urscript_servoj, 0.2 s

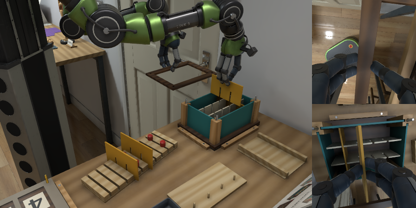R joints -28 35 65 14 -72 152, 629 83 175, -8 -12 -99, -57 -81 15, 0, tips 0 -8 145, 12 7 147, -12 7 146. L joints 11 -18 125 28 -79 135, 396 229 143, 0 0 -100, 81 -58 0, 17, tips 0 18 145, 12 -16 146, -12 -16 146. Torso joints 845. Base. Camera 658 -795 566, -26 83 -49, 96 29 -2
servoj([-0.4811, 0.6170, 1.1345, 0.2469, -1.2590, 2.6521]) # right
rq_move(255) # right
set_thumb([0.000, -0.008, 0.145]) # right
set_index([0.012, 0.007, 0.147]) # right
set_middle([-0.012, 0.007, 0.146]) # right
servoj([0.1866, -0.3071, 2.1896, 0.4927, -1.3810, 2.3627]) # left
rq_move(221) # left
set_thumb([0.000, 0.018, 0.145]) # left
set_index([0.012, -0.016, 0.146]) # left
set_middle([-0.012, -0.016, 0.146]) # left
set_torso([0.845])
set_base([0.000, 0.000, 0.0000])

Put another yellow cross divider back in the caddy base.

servoj([-0.4783, 0.6070, 1.1121, 0.2568, -1.2183, 2.6385]) # right
set_thumb([0.000, 0.006, 0.137]) # right
set_index([0.012, -0.006, 0.141]) # right
set_middle([-0.012, -0.005, 0.141]) # right
servoj([0.1877, -0.3072, 2.1896, 0.4944, -1.3804, 2.3617]) # left
rq_move(251) # left
set_thumb([0.000, -0.005, 0.135]) # left
set_index([0.012, 0.001, 0.139]) # left
set_middle([-0.012, 0.002, 0.138]) # left
set_base([0.000, 0.000, -0.0002])
